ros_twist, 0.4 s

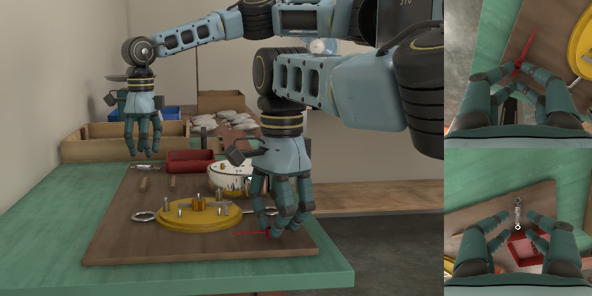R 576 -311 65, 0 0 -100, -29 -96 0, 25, tips 19 -21 131, 19 21 131, -19 21 131, -19 -21 131. L 342 130 36, 0 0 -100, 42 -91 0, 8, tips 19 12 130, 19 -13 130, -19 -7 131, -19 4 131. Base. Camera 472 781 290, -7 -98 -21, -100 7 -2

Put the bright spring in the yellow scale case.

right_twist: {linear: {x: 0.000, y: 0.002, z: -0.019}, angular: {x: 0.00, y: 0.00, z: 0.00}}
right_gripper: {position: 0.026}
right_thumb: {thumb_x: 0.000, thumb_y: 0.000, thumb_z: 0.000}
right_index: {index_x: 0.000, index_y: 0.000, index_z: 0.000}
right_middle: {middle_x: 0.000, middle_y: 0.000, middle_z: 0.000}
right_ring: {ring_x: 0.000, ring_y: 0.000, ring_z: 0.000}
left_twist: {linear: {x: 0.000, y: 0.000, z: 0.000}, angular: {x: 0.00, y: 0.00, z: 0.00}}
left_gripper: {position: 0.000}
left_thumb: {thumb_x: 0.000, thumb_y: 0.000, thumb_z: 0.000}
left_index: {index_x: 0.000, index_y: 0.000, index_z: 0.000}
left_middle: {middle_x: 0.000, middle_y: 0.000, middle_z: 0.000}
left_ring: {ring_x: 0.000, ring_y: 0.000, ring_z: 0.000}
cmd_vel: {linear: {x: 0.000, y: 0.000}, angular: {z: 0.000}}
